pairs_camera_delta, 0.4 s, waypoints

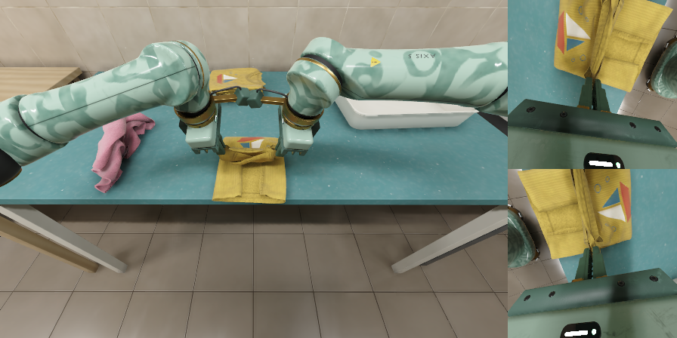R 63 -45 469, -15 42 89, 0 -90 43, 4. L -80 -50 469, 15 41 90, 1 91 -42, 4. Base. Head 0 49. Camera 417, 0 -66 -75

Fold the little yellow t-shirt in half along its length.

R: position x=-2 y=+11 z=-11 rotation rx=+2.0 ry=+0.0 rz=+0.0 grip=-4 | L: position x=-2 y=+12 z=-11 rotation rx=+2.0 ry=-0.4 rz=+0.2 grip=+1 | base forward=+0 left=+0 turn_left=+0.0 | head pan=-0.1 tilt=+0.0
